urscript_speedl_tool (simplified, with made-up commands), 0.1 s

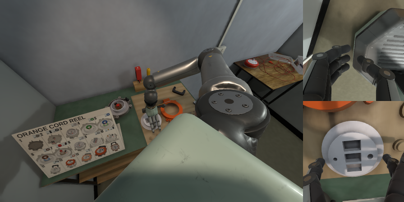R -1 689 388, 1 100 -2, 34 -3 -94, 124, tips 0 -72 145, 23 101 131, 0 70 146, -23 103 129. L -247 1100 -231, 0 100 1, 69 -1 72, 13, tips 0 17 145, 23 -15 147, 0 -15 147, -23 -15 147. Base. Head -46 52. Camera 1535, 0 79 62, 100 0 0

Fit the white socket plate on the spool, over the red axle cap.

right: speedl(in_tool([-0.001, -0.003, 0.038, 0.02, -0.01, 0.03]), a=5)
right: rq_move(6)
right: set_thumb([0.000, 0.000, 0.000])
right: set_index([0.000, 0.000, 0.000])
right: set_middle([0.000, 0.000, 0.000])
right: set_ring([0.000, 0.000, 0.000])
left: speedl(in_tool([0.000, 0.000, 0.000, 0.00, 0.00, 0.00]), a=5)
left: rq_move(227)
left: set_thumb([0.000, 0.000, 0.000])
left: set_index([0.000, 0.000, 0.000])
left: set_middle([0.000, 0.000, 0.000])
left: set_ring([0.000, 0.000, 0.000])
set_base([0.000, 0.000, 0.00])
set_head([0.00, 0.00])
